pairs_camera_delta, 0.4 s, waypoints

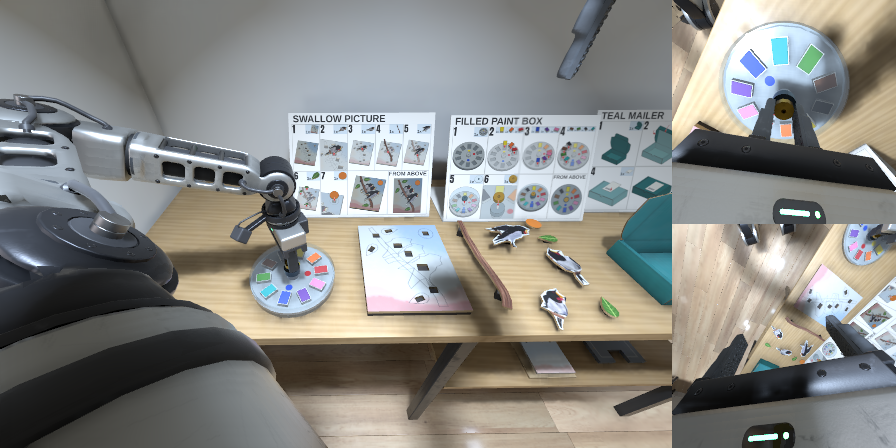R 231 -101 173, 0 75 66, -72 -46 52, 110. L -101 82 574, 0 76 65, -48 -57 67, 25. Base. Head 44 41. Camera 512, 0 -75 -66

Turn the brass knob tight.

R: position x=+0 y=+0 z=+0 | L: position x=+0 y=+2 z=+1 grip=+15 | base forward=+0 left=+0 turn_left=+0.0 | head pan=-0.1 tilt=+0.0
